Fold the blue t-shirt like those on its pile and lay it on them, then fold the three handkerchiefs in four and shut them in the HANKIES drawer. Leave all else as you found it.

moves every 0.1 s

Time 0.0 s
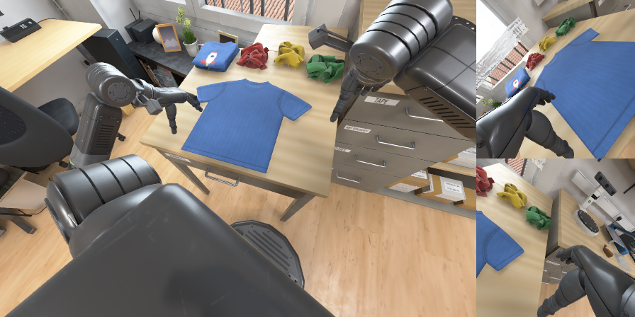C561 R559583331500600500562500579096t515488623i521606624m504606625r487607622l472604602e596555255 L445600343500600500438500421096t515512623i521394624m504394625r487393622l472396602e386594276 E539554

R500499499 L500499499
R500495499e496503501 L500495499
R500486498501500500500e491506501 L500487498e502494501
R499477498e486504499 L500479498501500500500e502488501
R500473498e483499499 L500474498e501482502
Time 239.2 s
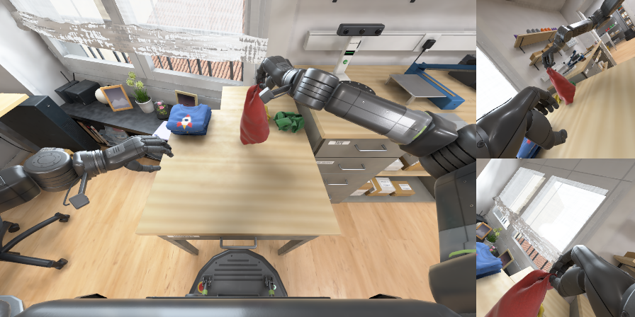C553 R518572378476578558471438572000t515543622i521556625m504553624r487550621l473552610e606561295 L442602323547582533433558453045t515483624i521423626m504423625r488422622l472420609e362554236 E500549

R498531488496497498500
R498530486496496498500
R497529483495496498500e505506495
R497527482495496498500
R497526480495496498500
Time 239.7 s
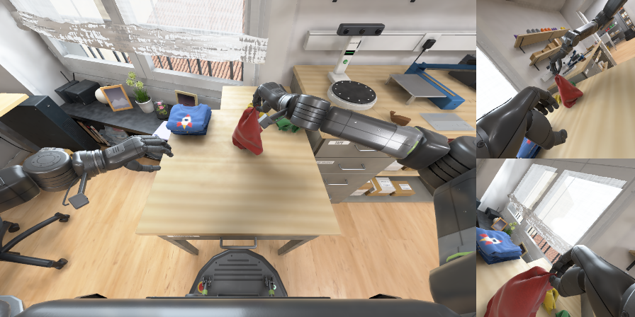C553 R516588370476584550463445575000t515543622i521556625m504553624r487550621l473552610e608566293 L442601323547582533433558453045t515483624i521423626m504423625r488422622l472420609e362554236 E500549

R497526479495496498500
R497525479495496498500
R497525478495495497500
R497525478495495497500
R497525477495495497500
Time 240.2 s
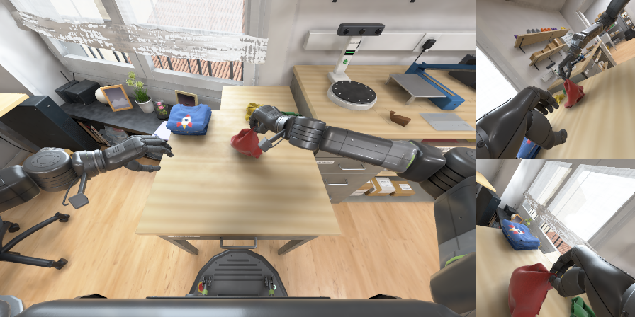C553 R514602358477589540455454576000t515543622i521556625m504553624r487550621l473552610e610570290 L442601323547582533433558453045t515483624i521423626m504423625r488422622l472420609e362554236 E500549

R496524477496495497500e503504496
R496524477496494497500e503503496
R496523476495494497500e502503497
R497522475495494497500e502504497
R497521474495495497500e502504497
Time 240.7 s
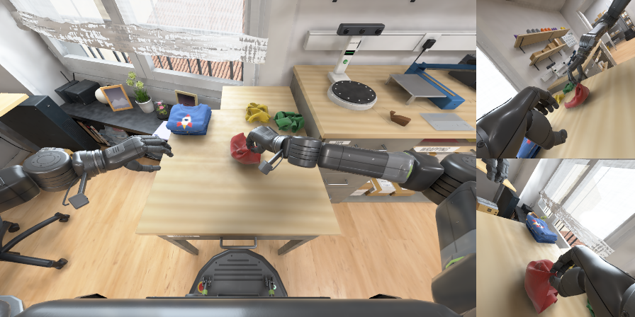C553 R512615345478593530445463574000t515543622i521556625m504553624r487550621l473552610e611572288 L442601323547582533433558453045t515483624i521423626m504423625r488422622l472420609e362553236 E500549

R496520473495494497500
R496518472495494497500
R496517472495494496500
R496516471495494496500
R496515470495493496500
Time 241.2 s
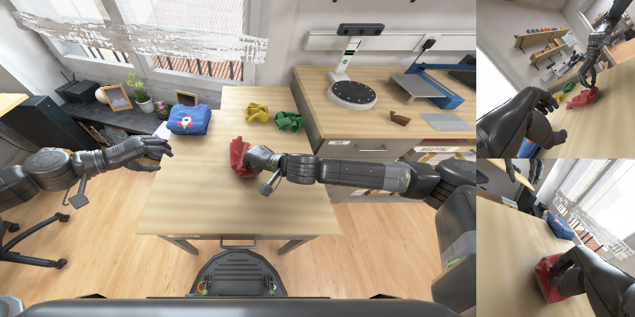C553 R510625330482596520435473571000t515543622i521556625m504553624r487550621l473552610e612575287 L442601323547582533433558453045t515483624i521423626m504423625r488422622l472420609e362553236 E500549

R496513469495493496500
R497512470496494495500
R497509474496495496500e497500502
R498506480497496497500e499499502
R499502490e499498502
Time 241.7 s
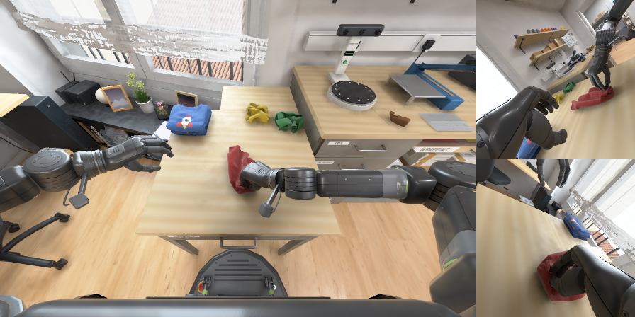C553 R508630317487598512427482566000t515543622i521556625m504553624r487550621l473552610e611576287 L442601323547582533433558453045t515483624i521423626m504423625r488422622l472420609e362554236 E500549

hold
R501499500
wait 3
Rt501505498i500493498m500500499r500502500l500501500
R501499500t501497501i500499500m500504501r500506500l500505500
Rt500492502i500502500m500506501r500509500l500507500
R501498500t500492502i500503500
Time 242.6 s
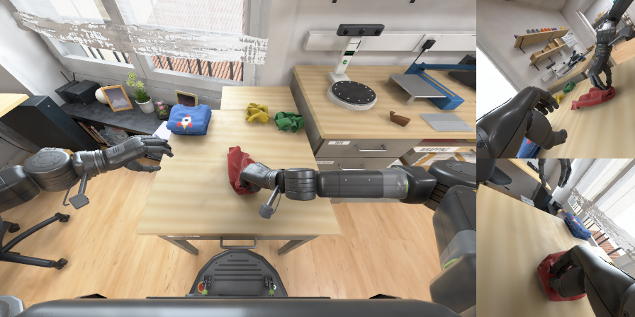C553 R508630316487598512427482566004t515538624i521557625m504557625r487557621l473558609e611576287 L442601323547582533433558453045t515483624i521423626m504423625r488422622l472420609e362554236 E500549

Rt500493502l500505500
Rt500496500i500503500m500502500r500503500l500505500
Rt500497500i500503500m500503500r500503500l500505500
hold
hold
Rt500497500i500502500m500503500r500502500l500502500
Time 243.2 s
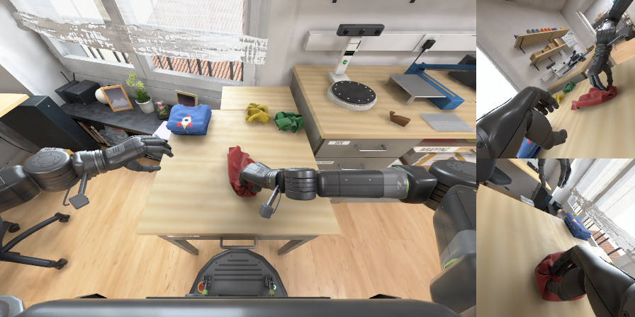C553 R508630317487598512427482566014t515532624i521562625m504562625r487562621l472564610e611576287 L442601323547582533433558453045t515483624i521423626m504423625r488422622l472420609e362554236 E500549

R501498499t500496500i500503500m500503500r500503500l500503500
Rt500497500
hold
Rt500498500i500502500m500502500r500503500l500502500
Rt500497500i500503500m500503500r500503500l500503500
R501499500
hold
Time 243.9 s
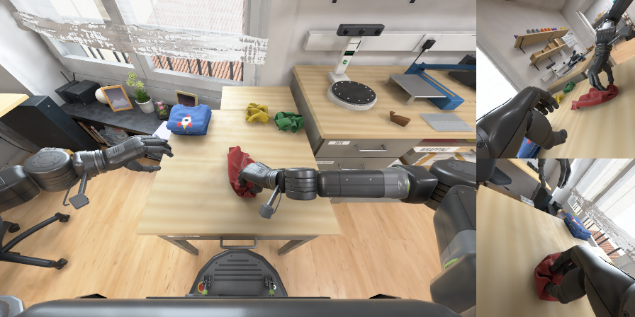C553 R508630316487598512427482566026t515526624i521567625m504567625r487568621l472570610e611576287 L442601323547582533433558453045t515483624i521423626m504423625r488422622l472420609e362554236 E500549

Rt500498500i500502500m500502500r500502500l500502500
R500499500i500502500m500502500
hold
hold
R501499500
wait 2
R502491499t501498500i500501500m500501500r500502500l500502500 L503500502499500502500
R504482498t501497500i500502500m500502500r500503500l500503500 L505501505497499503500i500501499r500501500l500501500
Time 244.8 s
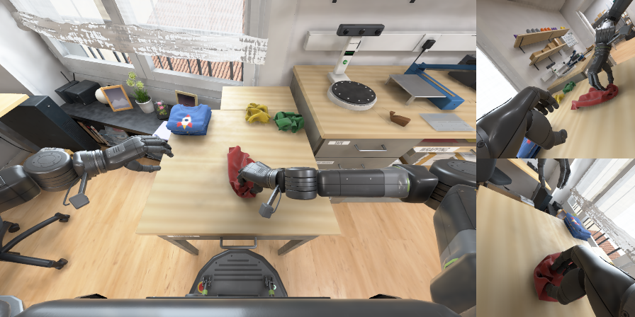C553 R508628316487598512427483566029t515525624i521569625m504569625r487570621l472572610e611575287 L442602323546582533432557453045t515483624i521423626m504423625r488422622l472420609e362554236 E500549

R508474499t500496500i500503500m500503500r500503500l500503500 L507502508496499505500m500501500
R512471500 L507503511495498506500m500499500
R519472503499499499500t500498500i500502500m500502500r500502500l500502500 L509503512495498507500t500495500i500502500m500501500
R526477506498499498500m500502500 L509503512495498507500t500499500i500501500l500501500
R531483509498499498500t500499500i500501500 L508503512495498507500t500496500
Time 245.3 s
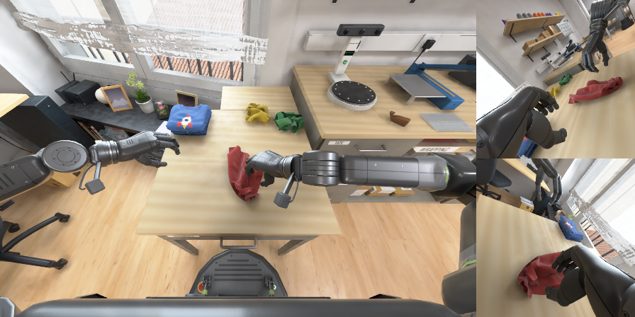C553 R516615317488599511426484565037t515521624i521573625m504573625r487573621l472575610e618564283 L445604329537589527428545447041t515480624i521425625m504423625r488423622l472421609e363558245 E500549

R533487511498499498500i500501500 L508504512495498507500t500501500m500501500r500501500
R534490513498499498500e518480478 L508504513495498507500
R533492514t500499500l500501500 L508503512495498507500t500501500i500499500m500499500l500501500
R533493515499499499500 L508503512495498507500i500500501m500501500
R533495515499499499500r501501500 L507503512495498507500r500501500
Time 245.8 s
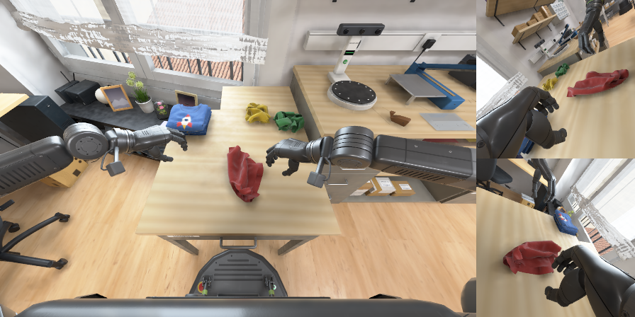C553 R533610324491599508424488564039t515520624i521574625m504574625r487574621l472576610e627555272 L449606335524595519426531441042t515481624i521424625m504424625r488424622l472422609e366561256 E500549

R533496515499499499500 L507504512495498506500t500496500i500502500m500501500
R532497515499500499500 L508504512496498506500t500500501i500501500m500501500
R527498513499500499500 L507503510497499506500t500501500
R521499510 L505501507497499505500t500502500
R512499505 L502500503
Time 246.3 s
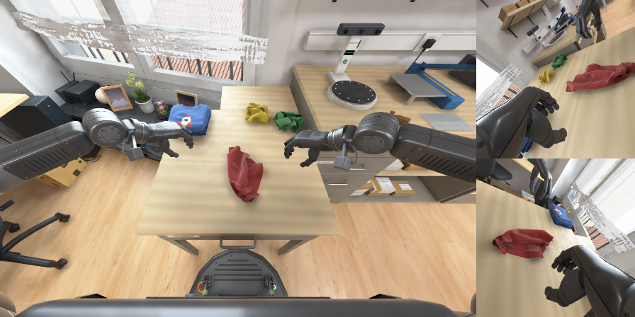C553 R548609331492600506424490564039t515520624i521574625m504574625r488575621l472576610e630554264 L451609340513598512425518437040t515481624i521425626m504426625r488425622l472423609e370563266 E500549

R504500501500500499500
hold
L500499499
R499499499
hold
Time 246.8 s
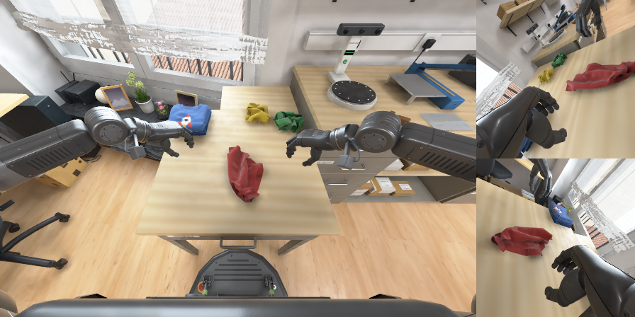C553 R549609332493600506424491564039t515520624i521574625m504574625r488575621l472576610e631554264 L452609341513599511425517436041t515481624i521425626m504426625r488425622l472423609e371563267 E500549

L504499502500502500500t500499500i500501500r500501500l500501500
L511499506500504501500
L520500513501507503500t500498500i500502500r500501500l500502500
L528501518501510504500t500493499i500504499m500501500r500501500
L532502520500513504500t500499500i500501500m500499501r500502500l500502500
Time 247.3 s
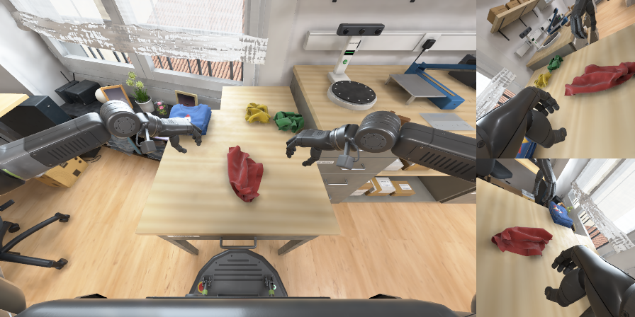C553 R549609332493600506424491564039t515520624i521574625m504574625r488575621l472576610e631554264 L459609346511599511418515444037t515479624i521428625m504426625r488426622l472424609e376565276 E500549

L533502521501514504500t500494499i500503499m500502500e529502537
L532503520501514505500t500501500i500501500r500502500l500502500
L531505519501514505500t500498500m500501500
L529506517501514505500t500493499i500503500m500502500r500502500l501502500
L528506516502515505500t500502500i500499500m500500501
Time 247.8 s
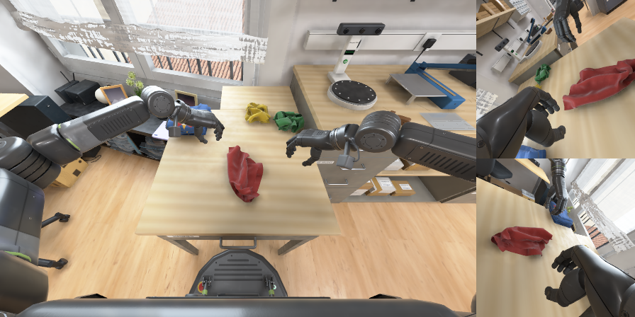C553 R549609331493600506424491564039t515520624i521574625m504574625r488575621l472576610e630554264 L475612356505599509406507467031t515475624i520430625m504427625r488429622l472427609e393567294 E500549

L525507515502515505500t500497500i500502500m500502500r500502500l500502500
L523508514501514505500t500503501i501500501m500502500
L521509512501514504500t500499500i501500500m500501499
L520511511501515502500t500493498i500503499m500503499r500501500l500501500
L517514509501515501500t500499500i500501500m500501500
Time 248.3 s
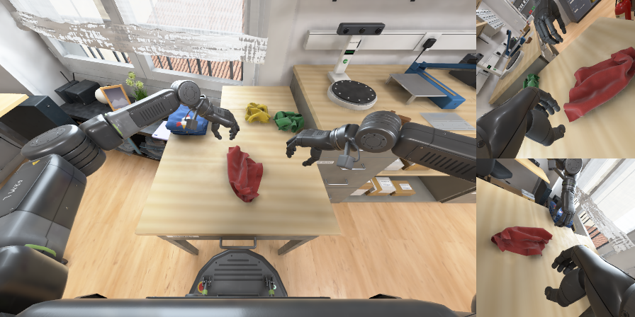C553 R549609331493600506424491564039t515520624i521574625m504574625r488575621l472576610e630554263 L487617364500599510400500494027t515473624i521431625m504430625r488431621l472429609e411569304 E500549

L515518508500515501500t500494499i500504500m500502500
L511519506500514500500t501491498i500506499m500503499
L508516504500511499500t500504501i500499500m500501500
L505510502501507500500
L502504500501503500500
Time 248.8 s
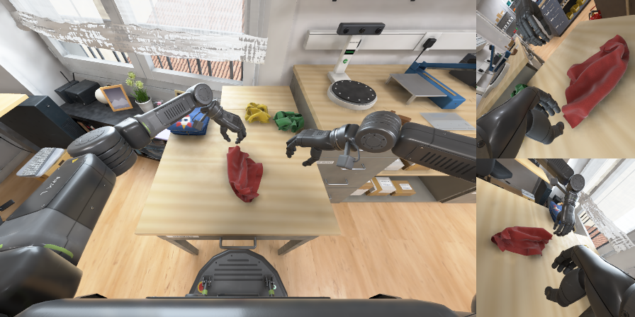C553 R549609331493600506424491564039t515520624i521574625m504574625r488575621l472576610e630554263 L494626367502599510401500516023t515471624i521433625m504432625r488431621l472429609e424573308 E500549

hold
hold
hold
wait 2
L497499499
L496499500
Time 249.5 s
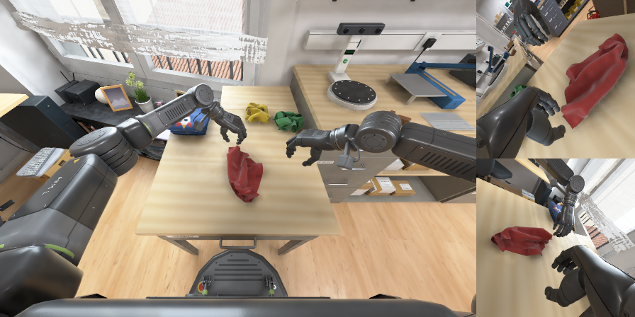C553 R549609331493600506424491564039t515520624i521574625m504574625r488575621l472576610e630554263 L493626367502599510401500517028t515475624i521432625m504432625r488431621l472429609e424574308 E500549

hold
L499498499
hold
hold
L498500498
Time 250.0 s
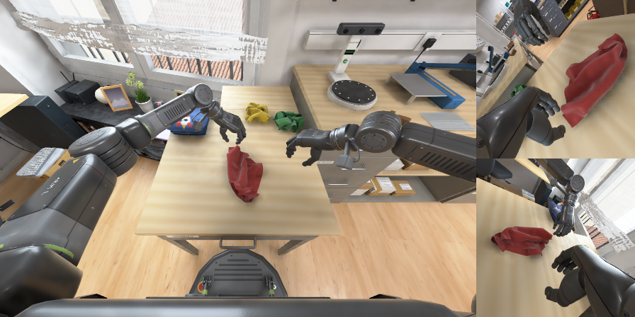C553 R549609331493600506424491564039t515520624i521574625m504574625r488575621l472576610e630554263 L493626367502599510401500517028t515475624i521432625m504432625r488431621l472429609e424574308 E500549

L496501497499499500500r500499500l500499500
L494503495498497499500e494500498
L494504494498496498500t500501500i500499500m500499500e492502498
L495505495498496498500e493503497
L495507496497496499500
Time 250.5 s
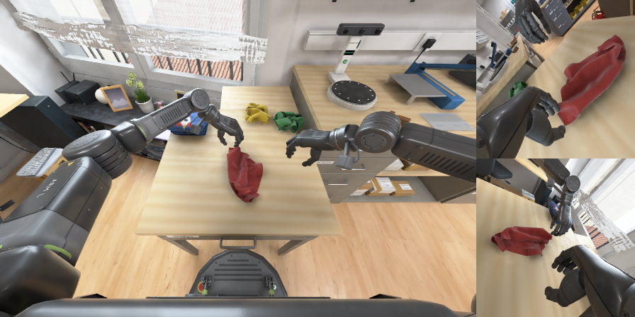C553 R549609331493600506424491564039t515520624i521574625m504574625r488575621l472576610e630554264 L491629365503600507401502511029t515475624i521431625m504431625r488430621l472428609e420575306 E500549

L497507498498497499500
L499509498499498499500
L499510499
L499511499
L499509499500500500500
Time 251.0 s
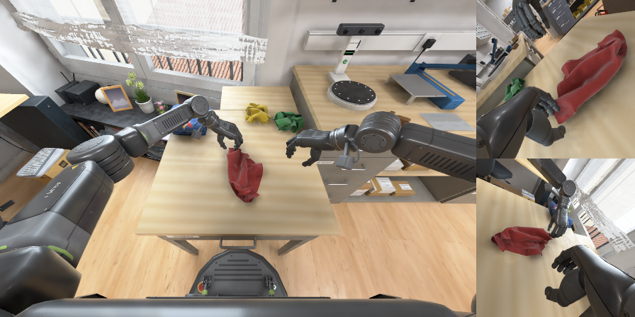C553 R549609331493600506424491564039t515520624i521574625m504574625r488575621l472576610e630554264 L490635365504600505400503509030t515475624i521431625m504431625r488430621l472428609e420578306 E500549

L499507499
L499504499
hold
L499501499
hold
Lt500498500i500501500m500501500r500501500l500502500
L500501499t500497500m500500501r500505500l500505500
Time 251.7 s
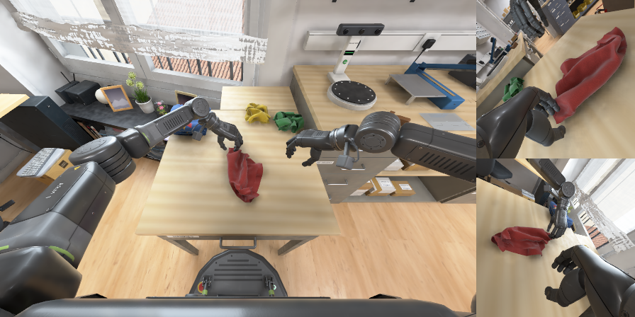C553 R549609332493600506424491564039t515520624i521574625m504574625r488575621l472576610e630554264 L490636365503600505400503509029t515475624i521431625m504431625r488431621l472429609e421579306 E500549

L501501499t500493499i500502500m500501500
L502501499t501488497i500505499m500502499r500504500
L503501498t501487497i500505499m500504499r500503500l501502500
L503500498t501490498i500505499l501502500
L502500499t500493498i500504499m500503499
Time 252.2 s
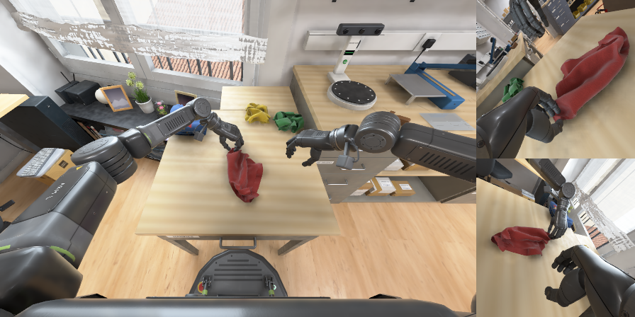C553 R549609331493600506424491564039t515520624i521574625m504574625r488575621l472576610e630554264 L492636365504600505400503509011t516462622i521437624m504435624r488437622l473434609e422579306 E500549

L502499499t500495499i500504500m500503500r500502500l500502500
L502499499t500496499r500502500l500502500
L502499499i500503500m500502500r500502500l500503500
L502499499t500497500i500503500m500503500r500503500l500503500
L502499499l500503500
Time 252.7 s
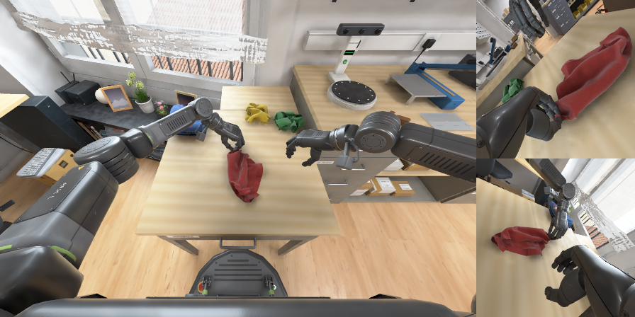C553 R549609331493600506424491564039t515520624i521574625m504574625r488575621l472576610e630554264 L493636365504600505400503509002t516457621i521442624m504438624r488440622l473438609e423579306 E500549

L502499499t500497500i500502500m500503500r500503500
L501499499t500496499i500503499m500503499r500503500l500503500
hold
Lt500496499m500502500r500502500l500502500
Li499503499
Li499504499l500501500
Lt501496499m500501500r500501500l500501500
L499499499t501495499i500505499m500502500r500502500l500502500
hold
Lt501495498
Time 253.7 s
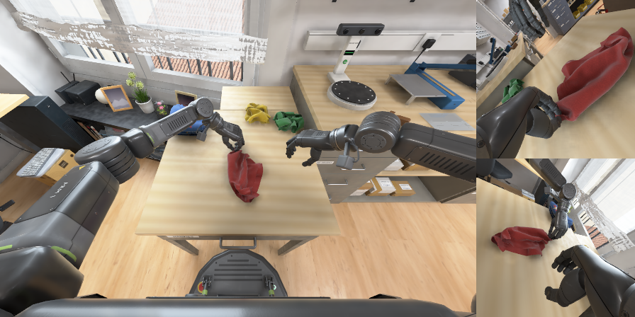C553 R549609331493600506424491564039t515520624i521574625m504574625r488575621l472576610e630554264 L494636365504600505400503509000t515456622i521443625m504443624r488446622l472444609e423579306 E500549

Lt501494497i500506498m500502499r500502500l500501500
L499499499l500501500
L499494498t501494498
L499489498
L500485497
L500485497
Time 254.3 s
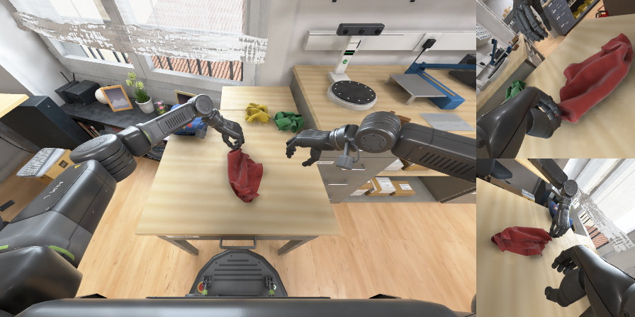C553 R549609331493600506424491564039t515520624i521574625m504574625r488575621l472576610e630554264 L494632364504600505400503509000t515455622i521443625m504444624r488447622l472445609e422578306 E500549

L499485497i499506498
L499485498
L499489498
hold
hold
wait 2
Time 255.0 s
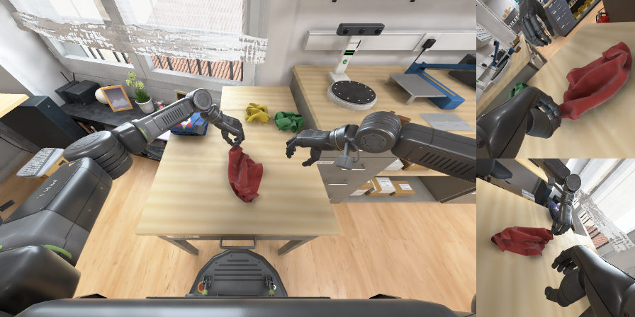C553 R549609331493600506424491564039t515520624i521574625m504574625r488575621l472576610e630554264 L494627363504600505400503509000t515456622i521443625m504444624r488447622l472445609e420575306 E500549

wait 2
R500498499501499501500t500499500i500501500m500501500l500501500 L499492496500500499500
R500497499502498503500i500502500m500502500r500501500 L499485492500501498500e491493499
R501497498503498505500 L498477489500501496500e487492499
R501497498504498506500t500498500r500502500l500501500 L497472487499501495500e485492497
R501496498504497507500 L497469486499502495500e486492497
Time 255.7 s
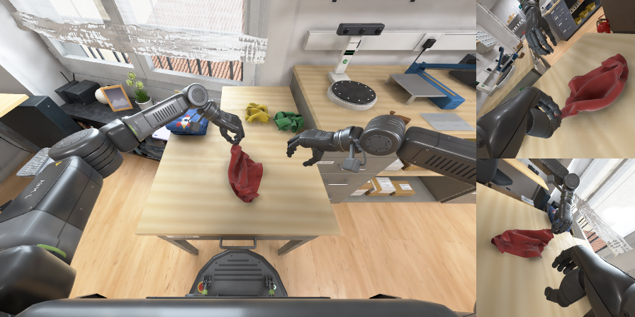C553 R549609331487599510423484561042t515519624i521575626m504576625r488576621l472577610e631554260 L494619359508600505401508510000t515456622i521443625m504444624r488447622l472445609e415572305 E500549

R501496499504497507500i500501500m500501500l500502500 L498468487499502495500
R501497499504497507500 L497468488499502495500
R501496499505497507500t500499500i500501500m500501500r500501500 L497467489499502495500
R501496498504497506500i500501500m500501500 L496468491499502494500
R501496498504498506500t500498500i500501500m500501500r500502500l501501500 L497468491498502493500
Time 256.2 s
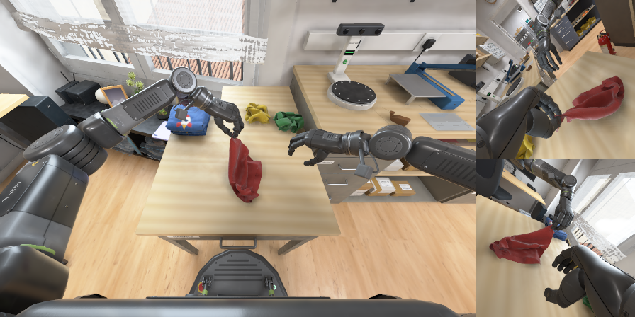C553 R550607331474595516422469555044t515517624i521576626m504577625r488577621l472579610e633556255 L493602354518598503402517513000t515456622i521443625m504444624r488447622l472445609e409569304 E500549

R501497498504498507500i500501500m500501500 L496468492497502492500
R502496499505497507500i500502500m500501500l500502500 L496468492497502491500e492494498
R502496499504497507500i500501500m500501500 L495468493497502491500
R501497499504497506500t500499500i500502500m500502500r500501500 L495467494497501491500
R501497499504497506500i500501500m500501500 L495467494497501490500
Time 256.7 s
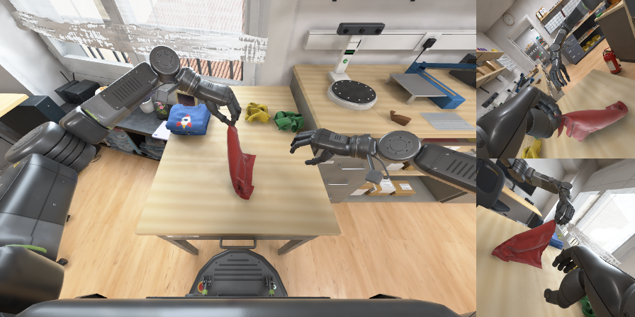C553 R550605331462590521424456548048t514516624i521578625m504578625r488579621l472581610e634557251 L492585350533594498407533515000t515456622i521443625m504444624r488447622l472445609e405566302 E500549

R501497499505497506500t501498500m500501500r500501500l500501500 L495468495497502490500
R501497499505497507500i500501500 L494468496496502490500
R501497499504497507500m500501500r500501500l500501500 L495468498497501490500e498495500
R501497499504497507500t500499500 L494468500497501490500
R501496498504497506500t500499500i500501500m500502500r500502500l500501500 L494468501498500490500
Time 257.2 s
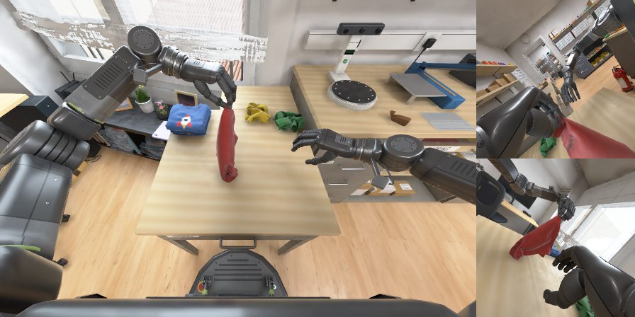C553 R551604331449582526428443540051t515514624i521580625m504580625r488580621l472582610e635560248 L490568349549587492415550515000t515456622i521443625m504444624r488447622l472445609e403564302 E500549

R501496499505497506500 L495468503498500489500
R501496499505497507500t500498500i500502500l500502500e499513496 L495468505498500489500
R499497499504497507500e498520495 L495468506498500489500
R501498499504498506500m500501500r500501500e497523494 L495469507498500490500
R501498499504498505500 L496475506499500491500
